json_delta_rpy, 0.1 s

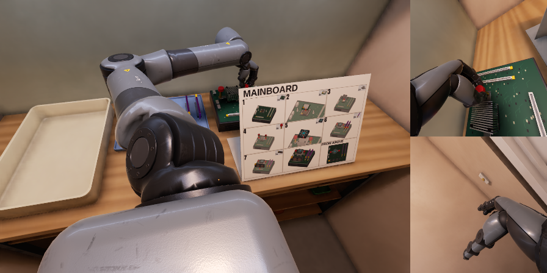R 513 -296 405, 79 61 -4, 61 -79 8, 96, tips 17 -13 122, 29 106 124, 6 107 125, -18 107 121. L 361 711 119, -1 0 -100, -90 -43 1, 15, tips 20 -31 123, 25 -63 124, 6 -61 124, -13 -40 59. Head 79 49. Camera 65 77 577, 13 64 -76, 98 -19 0

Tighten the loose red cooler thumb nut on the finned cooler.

{"right": {"position": {"x": 0.1, "y": 0.1, "z": 0.0}}, "left": {"position": {"x": -0.1, "y": 0.1, "z": 0.0}, "rotation": {"roll": 0.1, "pitch": -0.1, "yaw": -9.9}, "grip": 0.00, "thumb": {"thumb_x": -1.6, "thumb_y": 0.3, "thumb_z": 0.9}}}
